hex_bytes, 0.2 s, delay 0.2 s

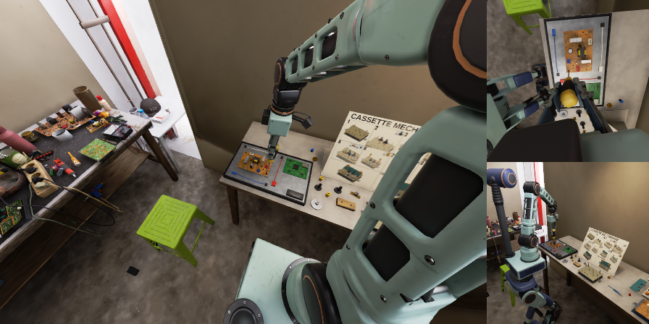R 103 460 396, -3 100 1, 20 -1 98, 28. Base. Camera 1463, 0 80 60, 100 0 0

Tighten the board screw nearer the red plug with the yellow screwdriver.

80F8098017BF80ED78DC7800800800
